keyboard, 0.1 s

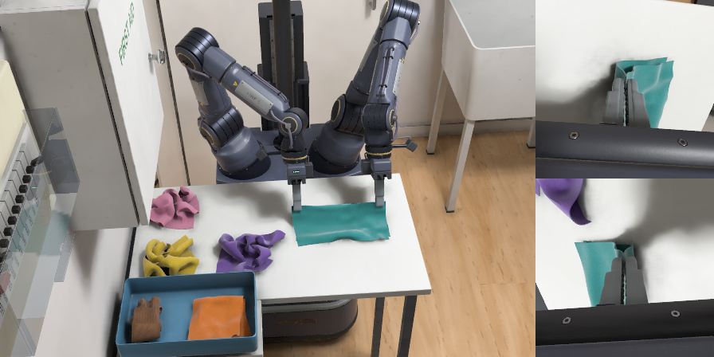R 16 1244 1293, 2 90 -44, -2 44 90, 2. L 233 1244 1298, 1 89 -45, 3 -45 -89, 2. Base. Camera 2169, -3 66 75, 100 5 0

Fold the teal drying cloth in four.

R> f5 w5 k2 x2 L> f4 w6 k1 x2
